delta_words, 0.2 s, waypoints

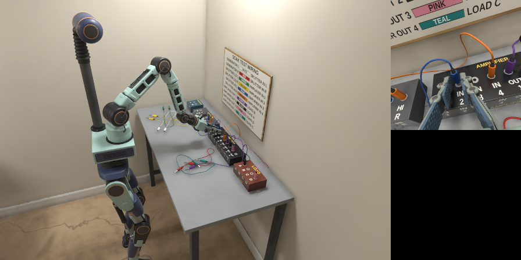R 143 1007 1587, 79 53 31, 35 1 -94, 22. Base. Camera 1098, 0 54 84, 100 0 0

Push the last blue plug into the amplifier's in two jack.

R right 1 up 13 away 1 tipnear 2 tipleft 2 B500500500
